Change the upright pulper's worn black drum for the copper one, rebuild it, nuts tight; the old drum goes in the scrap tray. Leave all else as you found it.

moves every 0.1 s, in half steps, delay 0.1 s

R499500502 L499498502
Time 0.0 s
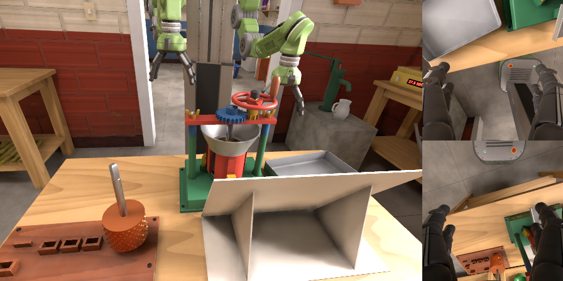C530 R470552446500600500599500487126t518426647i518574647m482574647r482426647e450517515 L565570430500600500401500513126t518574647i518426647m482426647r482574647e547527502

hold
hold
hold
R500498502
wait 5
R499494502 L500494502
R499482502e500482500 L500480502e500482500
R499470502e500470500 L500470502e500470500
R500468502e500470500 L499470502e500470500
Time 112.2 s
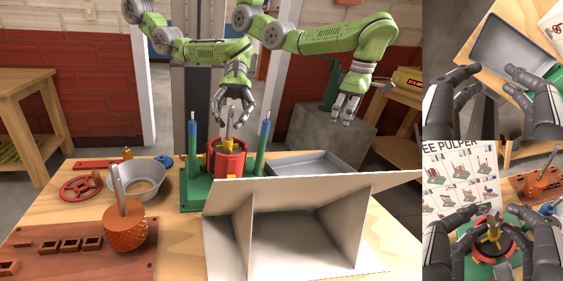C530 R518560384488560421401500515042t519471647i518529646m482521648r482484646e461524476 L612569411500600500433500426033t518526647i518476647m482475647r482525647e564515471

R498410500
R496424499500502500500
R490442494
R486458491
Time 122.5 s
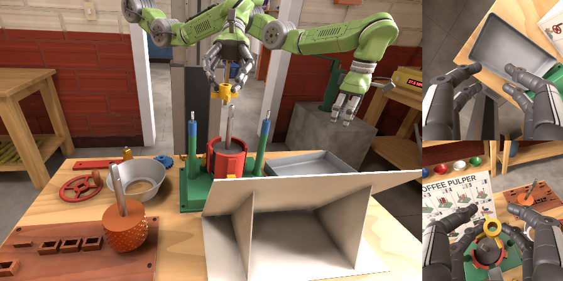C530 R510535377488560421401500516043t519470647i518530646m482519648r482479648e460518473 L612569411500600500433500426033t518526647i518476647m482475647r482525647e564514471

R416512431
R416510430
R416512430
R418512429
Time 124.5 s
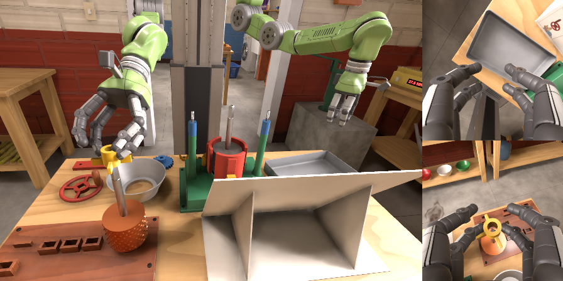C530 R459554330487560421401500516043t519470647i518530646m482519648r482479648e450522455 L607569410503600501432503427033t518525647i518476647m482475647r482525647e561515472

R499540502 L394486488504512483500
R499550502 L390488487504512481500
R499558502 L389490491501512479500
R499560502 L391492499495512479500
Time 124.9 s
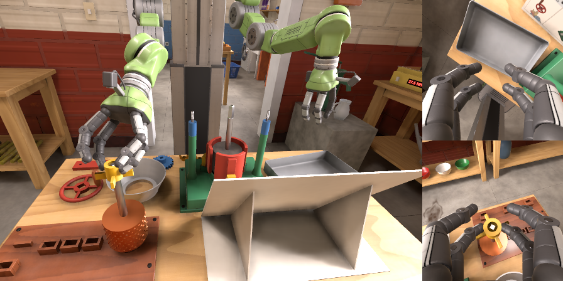C530 R458563330487560421401500516043t519470647i518530646m482519648r482479648e450524455 L586566407518598502427515433033t518525647i518476647m482475647r482525647e549517477

R501562504e501504494 L396498510487510478500
R501562504e502502491 L405504523478508478500
R499562504 L421508531472506478500
R499554502 L434510534469504481500
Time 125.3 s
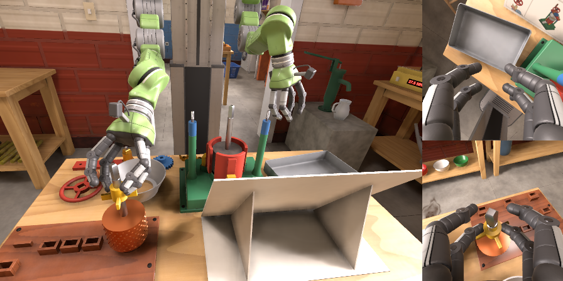C530 R459577330487560421401500516043t519470647i518530646m482519648r482480648e450526454 L564565408534594492425522437034t518525647i518476647m482475647r482525647e541521490

R500540502 L440512535469502481500
R500530502 L442514534469502481500
R500516502 L441512530469504481500
L440508524469504483500
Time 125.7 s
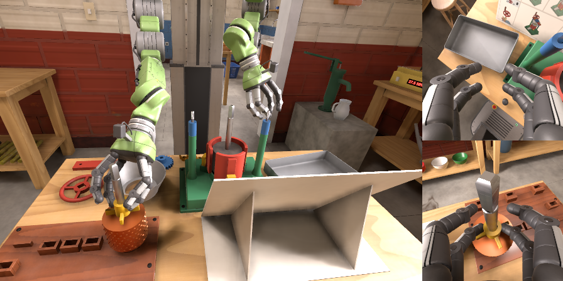C530 R458587330487560421401500516043t519470647i518530646m482519648r482479648e451528452 L551567415548582470427518434034t518525647i518476647m482475647r482525647e543527507

L440504514467504483500
L441500502467504481500
L441498487469504481500
L441494477469504481500
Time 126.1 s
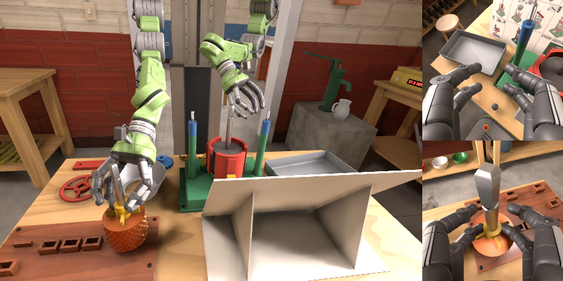C530 R458587330487560421401500516043t519470647i518530646m482519648r482479648e451528452 L538568417557565450427513433034t518525647i518476647m482475647r482525647e548529510

L442492473469504481500
L442490473469504481500
L442490473469504481500
L442490471469504481500
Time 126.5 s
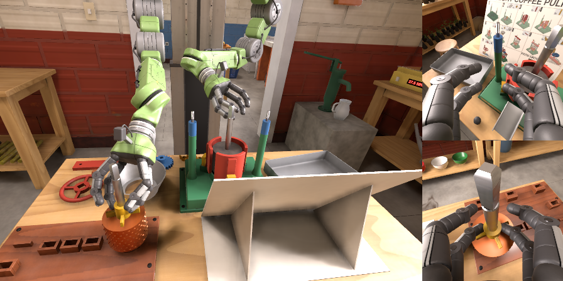C530 R458588330487560421401500516043t519470647i518530646m482519648r482479648e451528452 L526566411564542436427508432033t518525647i518476647m482475647r482525647e543533502

L444490470469504481500
L444490470469504481500
L444492470469506481500
L448492473471506482500
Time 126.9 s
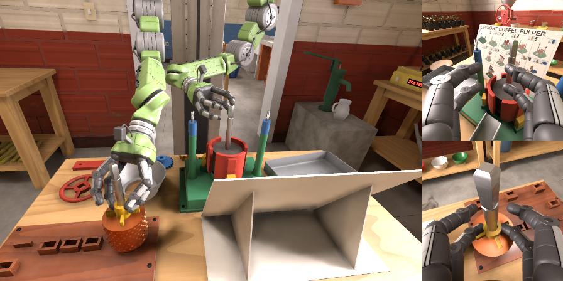C530 R458588330487560421401500516043t519470647i518530646m482519648r482479648e451528452 L513563403567516427426503433034t518525647i518476647m482475647r482525647e532535494

L468494485481504490500
hold
hold
hold
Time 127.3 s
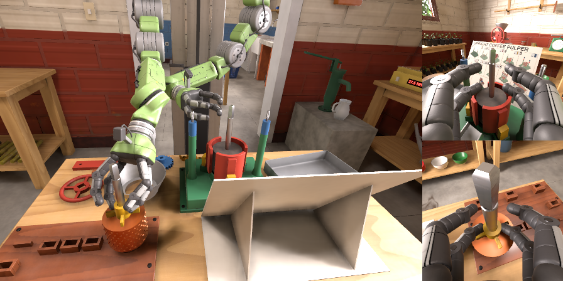C530 R458588330488560421401500516043t519470647i518530646m482519648r482479648e451528452 L505562399566499425425500434034t518525647i518476647m482475647r482525647e524535488

hold
hold
R502498501
hold
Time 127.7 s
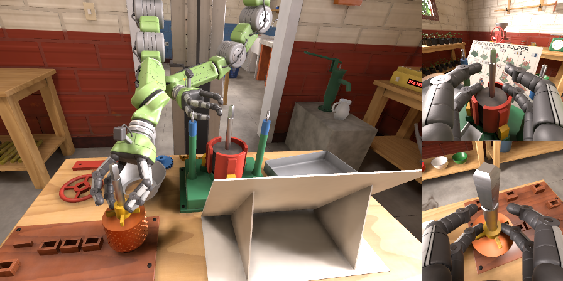C530 R458588330487560421401500516043t519470647i518530646m482519648r482479648e451528452 L506562399565500424424500435034t518525647i518476647m482475647r482525647e524535489

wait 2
Rm500496499r500502499 Lt500498500i500502500m500501500r500498500
Rm500499500r500501500 Lt500491497i500512497m500512497r500488496
Rt500499500i500501500m500501500r500499500 Lt500497500i500502500m500502500r500497500
Rt500498500i500502500m500502500r500499500 Lt500493498i500509498m500509498r500491498
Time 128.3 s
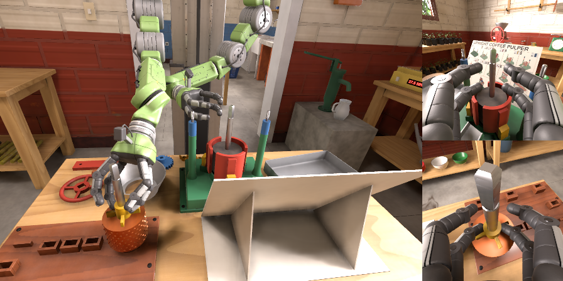C530 R459588330488560421401500516043t519470647i518530646m482519648r482479648e451528452 L506562399565500424424500435027t518522646i518479646m482478646r482522646e524535489

R501496504494494499500t500497500i500503500m500502500r500498500 L507498494t500502501i500496501m500497501r500504501
R499490506482486500500m500502500r500498500 L517498484m500497501
R498484511473480500500t500499500i500501500 L525500474r500505501
R499482513471478499500t500502500i500499500m500506499r500495499 L530500468
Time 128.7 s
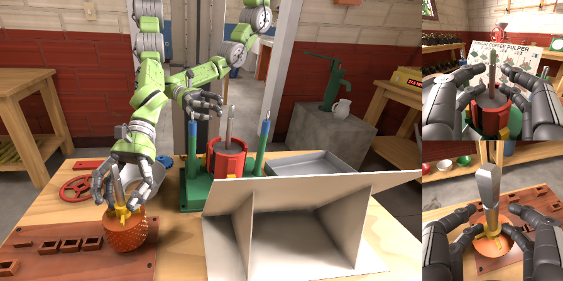C530 R459586330491555417401501511048t519468647i518532646m482522648r482477648e450530455 L507561397565500424424500435023t518520646i518480646m482480646r482520646e525535488

R498482511469476499500t500503500i500497500m500508499r500493498 L531498468
R500482508469476499500r500495499 L531498468500500500500
R495484505471478499500m500503499r500497499 L528500471
R493482506473480498500 L520498479
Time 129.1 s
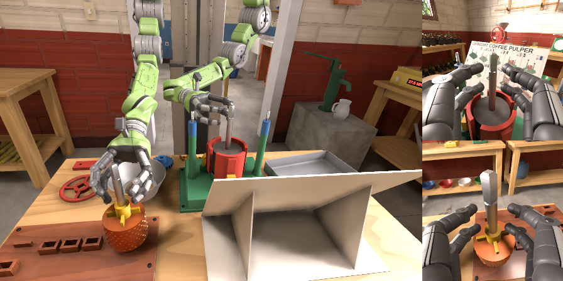C530 R459582331507536407400502493044t519470647i518530646m482529647r482471647e446531461 L514562390566500425425500434027t518521647i518478646m482479646r482522646e526536487

R498482509477476497500 L515498486
R500486508479472497500 L509498494
R499484504481468496500e477502473 Le502498500
R499486504483466496500e473512472 Le500496500
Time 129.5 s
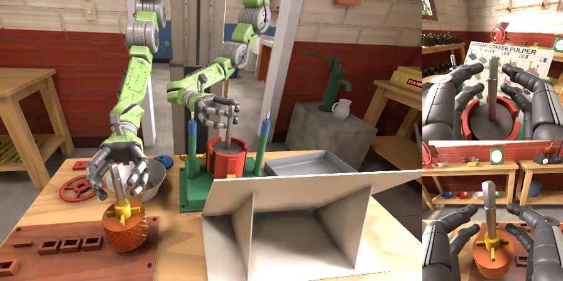C530 R458578332524519405403501476043t519470647i518529646m482529646r482470647e443521454 L517562386566500425425500434027t518521647i518478646m482479646r482522646e527536486

R499486502484466493500e471512466 Le500496498
R496486501488464493500 L500500502
R496486499488464495500
R498486499489464496500
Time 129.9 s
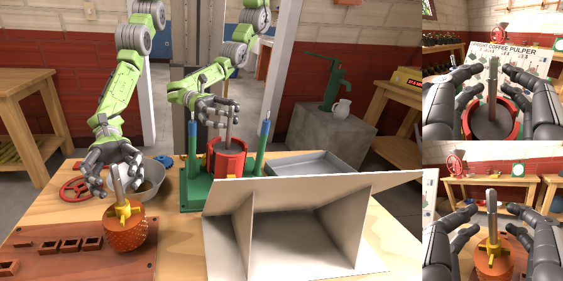C530 R458576333547507412412502453043t519470647i518529646m482529646r482470647e437523447 L517562386566500425425500434027t518521647i518478646m482479646r482522646e527535486

R498486500491468496500
R498488500493480497500
hold
hold
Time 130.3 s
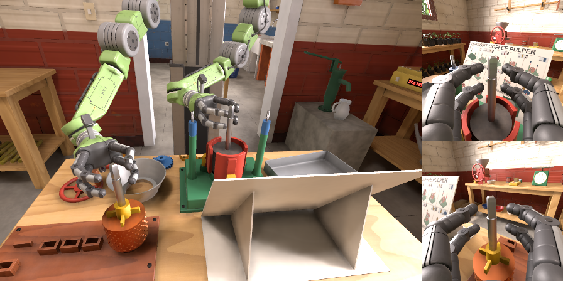C530 R458573332565500424424500435043t519470647i518529646m482529646r482470647e431521436 L517562386566500425425500434027t518521647i518478646m482479646r482522646e527535486

hold
hold
hold
L502500500
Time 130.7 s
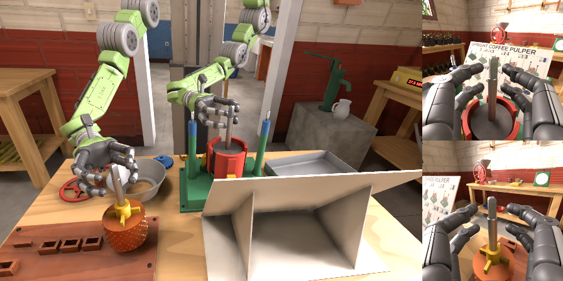C530 R458573332566500425425500434043t519470647i518529646m482529646r482470647e430521435 L517562386566500425425500434027t518521647i518478646m482479646r482522646e527535486

R503496503
L502498501
hold
hold
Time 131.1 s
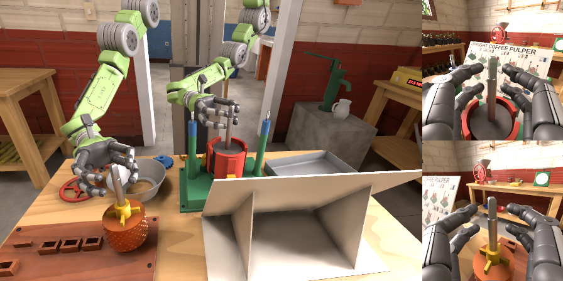C530 R458573332566500425425500434043t519470647i518529646m482529646r482470647e431521436 L517562386566500425425500434027t518521647i518478646m482479646r482522646e527535486

hold
Rt500505500i500496500m500496500r500505500 Lt500495500i500504500m500505500r500496500
R500498502
Rt500505500m500496500r500505500 Lt500495500i500504500r500496500
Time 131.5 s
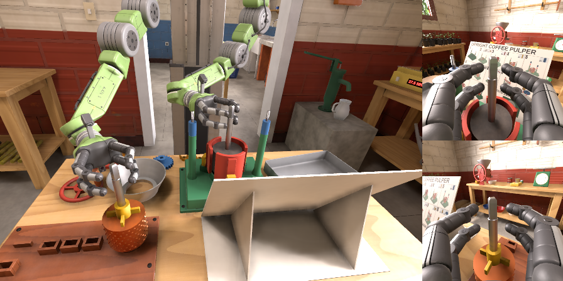C530 R458573332566500425425500434039t519473647i518528646m482527646r482472647e431521436 L517562386566500425425500434022t518519647i518480646m482481647r482520646e527535486

Rt500505500i500496500m500496500r500505500 Lt500495500i500504500m500505500r500496500
Rt500505500m500496500r500505500 Lt500495500i500504500m500505500r500496500
Rt500505500i500496500m500496500r500505500 Lt500495500i500504500m500505500r500496500
Rt500505500i500496500m500496500r500505500 Lt500495500i500504500m500500499r500496500
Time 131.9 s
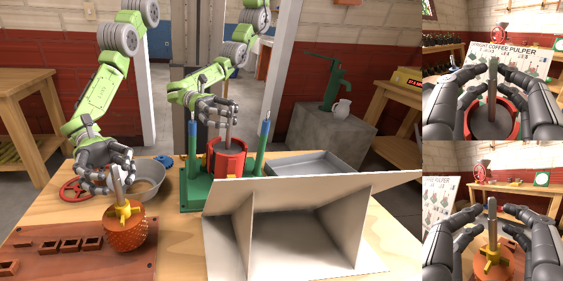C530 R458573332566500424424500434028t519479647i518523646m482523646r482478646e430521436 L517562386566500425425500434012t518513647i518485646m482485647r482516646e527535486

Rt500505500m500496500r500505500 Lt500500499i500504500m500500499r500501500
Rt500505500i500496500m500496500r500505500 Lt500501499i500502500r500501500
Rt500505500m500496500r500505500 Lt500488495i500515494m500518494r500485494
Rt500505500i500496500m500496500r500505500 Lt500477489i500528485m500531485r500470485
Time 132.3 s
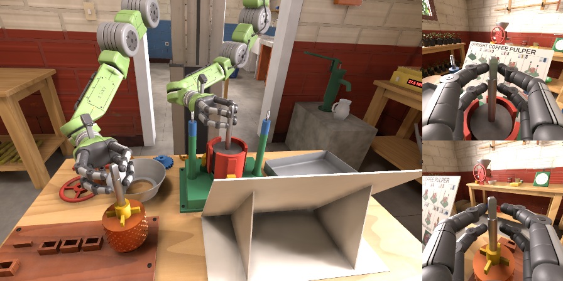C530 R458573332566500424424500434017t519486647i518519646m482518646r482484647e430521436 L517562386566500425425500434009t518513646i518487647m482485646r482515647e527535486

Rt500505500i500496500m500496500r500505500 Lt500471484i500536477m500538477r500462477
Rt500499500m500496501r500499500
R500498502i500496500m500501500 Li500535477
Rm500501500 Lt500474485m500538476r500465478
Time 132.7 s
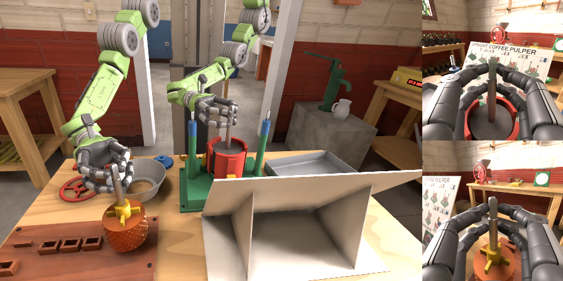C530 R458573333566500425425500434012t519487647i518515646m482515647r482485647e431521436 L517562386566500425425500434004t518510646i518489646m482487646r482512646e526535486

Ri500496501
Rt500501500i500496501r500501500
Ri500495500
Rt500507497i500491496m500490496r500510496
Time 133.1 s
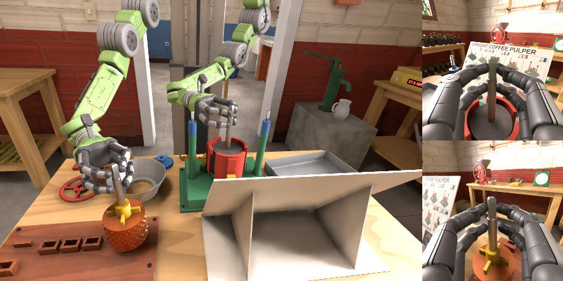C530 R458573333566500424424500434010t519486647i518512647m482516647r482484647e430521436 L517562386566500425425500434004t518510646i518489646m482487646r482512646e526535486

Rt500517491i500477487m500475488r500525488
Rt500526486i500465477m500465480r500536479
Rt500526485i500463475m500465478r500537477
Rm500465479
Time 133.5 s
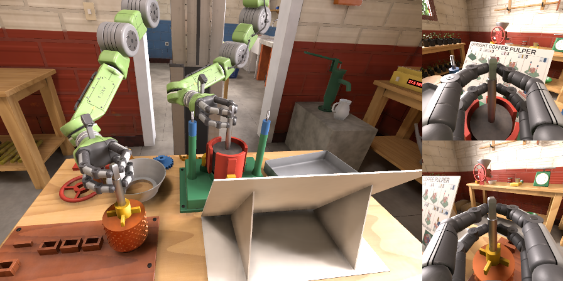C530 R458573332566500425425500434005t519489646i518510646m482512645r482487646e431521436 L517562386566500425425500434004t518510646i518489646m482487646r482512646e527535486

hold
hold
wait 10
L501494504
L501488504
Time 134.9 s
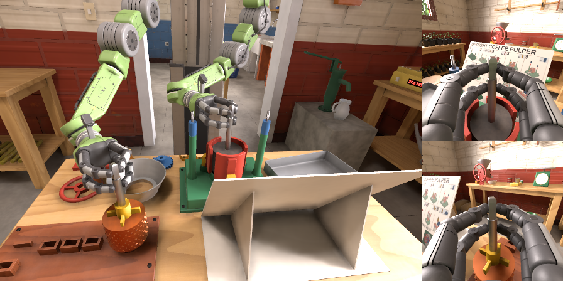C530 R458573332566500424424500434005t519489645i518510646m482512645r482487646e431521436 L517562386566500425425500434004t518510646i518489646m482487646r482512646e527535486

L502478501
L502468500
L500462502
L500454502
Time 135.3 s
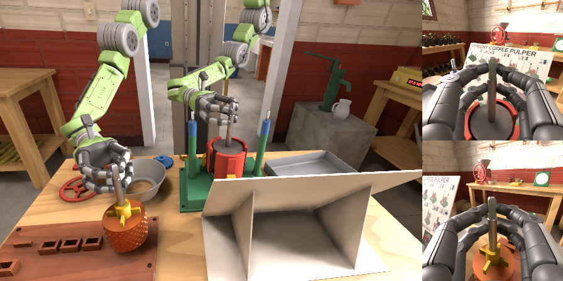C530 R458573332566500425425500434005t519489645i518510646m482512645r482487646e431521436 L518559386566500425425500434004t518509646i518489646m482487646r482512646e528535487

L500440502
L500424502
L500416502
L501418504
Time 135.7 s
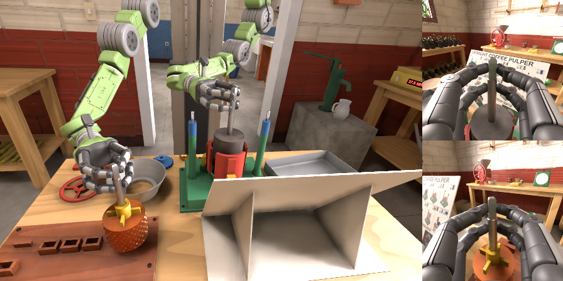C530 R458573332566500425425500434005t519489645i518510646m482512645r482487646e431521436 L518547386565500424424500435004t518509646i518489646m482487646r482512646e529533488

L501426504
L501440504
L501466504
hold
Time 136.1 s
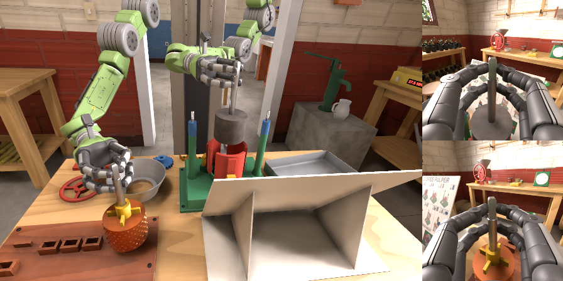C530 R458573332566500425425500434005t519489645i518510646m482512645r482487646e431521436 L518532386565500424424500435004t518509646i518489646m482487646r482512646e530531489

Rt500524486i500463474r500536478
hold
hold
hold
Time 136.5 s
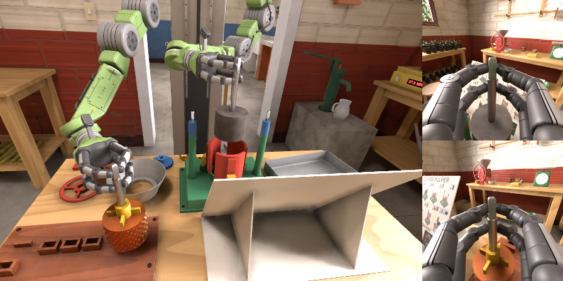C530 R458573332566500424424500434005t519489645i518510646m482512645r482487646e431521436 L518531386566500425425500434004t518509646i518489646m482487646r482512646e530530489

L499494504t501475486m500538475
hold
L499494504
hold
hold
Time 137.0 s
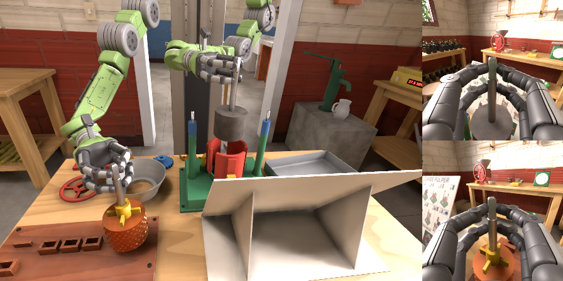C530 R458573332566500424424500434005t519489645i518510646m482512645r482487646e431521436 L518531386566500425425500434004t518510646i518489646m482487646r482512646e530530489

L507496523500494500500
L515496546500490500500
L522496569500484500500
L529494581498478500500
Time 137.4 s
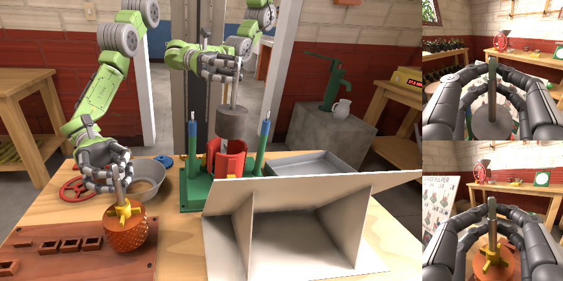C530 R458573332566500425425500434005t519489645i518510646m482512645r482487646e431521436 L519531390568500427427500432004t518509646i518489646m482487646r482512646e531530491

L542496583500474498500
L554498573500474498500
L576500552500472500500
L593502529500472500500
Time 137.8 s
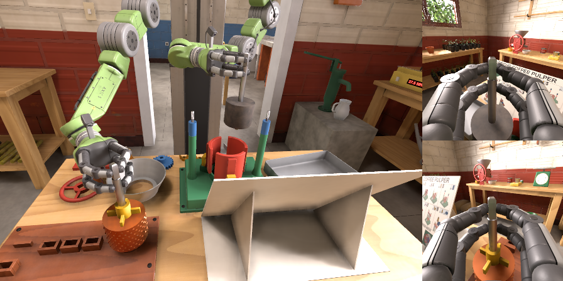C530 R458573332566500425425500434005t519489645i518510646m482512645r482487646e430521436 L528531407579500439439500421004t518509646i518489646m482487646r482512646e536530496

L602504515500472498500
L603508509498472499500
L601516501498472499500
L595528492500470498500
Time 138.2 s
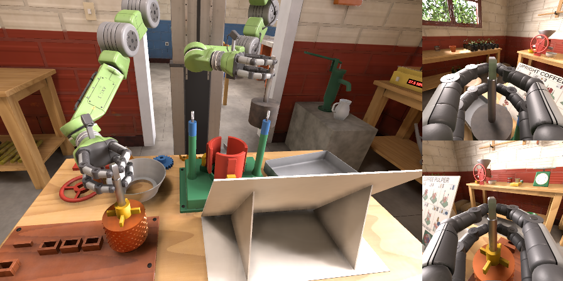C530 R458573332566500424424500434005t519489645i518510646m482512645r482487646e430521436 L549533411590500456456500410004t518509646i518489646m482487646r482512646e541530500

L579550479500470500500
L562566467500472500500
L546580458500474500500
L534586459500478500500
